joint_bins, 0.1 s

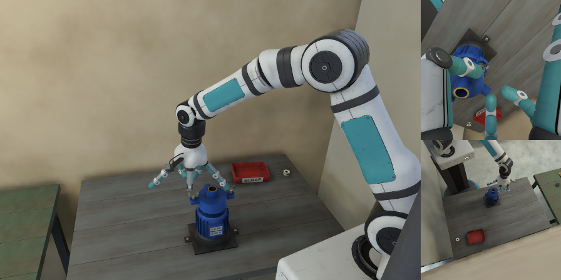R joints -27 27 100 0 49 51, 560 259 243, 7 3 -100, 92 -40 5, 36, tips 0 -32 134, 113 -37 129, 14 19 133, -14 19 133, -113 -37 129. Torso joints 741. Base. Camera -203 558 890, 77 -37 -52, -43 -90 1

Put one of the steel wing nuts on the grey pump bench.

129 129 128 130 130 134 48 128 129 128 128 128 128 128 128 128 128 128 128 128 128 128 128 128 128 128
